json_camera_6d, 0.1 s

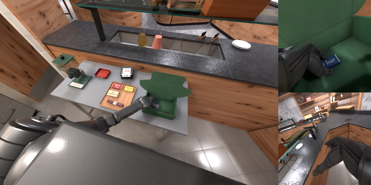R 486 -153 172, 17 -35 92, 96 28 -6, 81, tips 13 -10 103, 18 89 104, 3 90 105, -11 90 102, -24 88 86. L 127 94 762, 33 60 73, -27 80 -54, 26, tips 13 -11 105, 12 -62 105, 6 -38 54, -9 -35 48, -18 -35 43. Base. Head 17 56. Camera 1502, 0 -56 -83
{"right": {"position": [0.486, -0.153, 0.172], "rotation": [0.236, -0.893, -0.383, 0.958, 0.281, -0.065], "gripper": 0.081, "thumb": [0.013, -0.010, 0.103], "index": [0.018, 0.089, 0.104], "middle": [0.003, 0.090, 0.105], "ring": [-0.011, 0.090, 0.102], "little": [-0.024, 0.088, 0.086]}, "left": {"position": [0.127, 0.094, 0.762], "rotation": [0.903, 0.022, -0.428, -0.274, 0.798, -0.537], "gripper": 0.026, "thumb": [0.013, -0.011, 0.105], "index": [0.012, -0.062, 0.105], "middle": [0.006, -0.038, 0.054], "ring": [-0.009, -0.035, 0.048], "little": [-0.018, -0.035, 0.043]}, "base": [0.000, 0.000, 0.000], "head": [0.305, 0.974]}

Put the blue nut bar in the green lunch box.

{"right": {"position": [0.486, -0.152, 0.172], "rotation": [0.236, -0.893, -0.383, 0.958, 0.281, -0.065], "gripper": 0.081, "thumb": [0.013, -0.010, 0.103], "index": [0.018, 0.089, 0.104], "middle": [0.003, 0.090, 0.105], "ring": [-0.011, 0.090, 0.102], "little": [-0.024, 0.088, 0.086]}, "left": {"position": [0.125, 0.066, 0.718], "rotation": [0.903, 0.022, -0.428, -0.274, 0.798, -0.537], "gripper": 0.047, "thumb": [0.012, 0.002, 0.105], "index": [0.012, -0.078, 0.105], "middle": [0.006, -0.038, 0.059], "ring": [-0.009, -0.034, 0.053], "little": [-0.018, -0.033, 0.047]}, "base": [0.000, 0.000, 0.000], "head": [0.304, 0.974]}
